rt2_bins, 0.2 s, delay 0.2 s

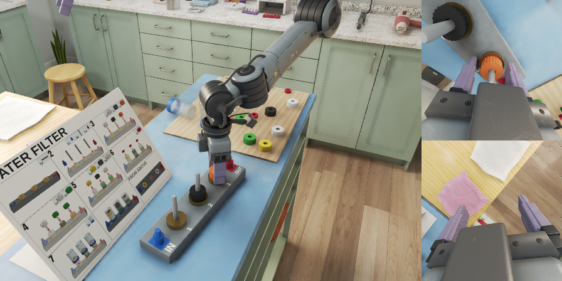R 429 -382 353, 46 -14 -88, -29 -96 0, 94. L 378 280 59, 1 0 -100, -52 -86 0, 55. Base. Camera 839 780 638, -54 -61 -58, -74 67 -1

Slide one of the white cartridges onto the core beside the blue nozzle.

0 128 128 128 128 128 128 0 127 128 140 128 128 128 107 128 128 128
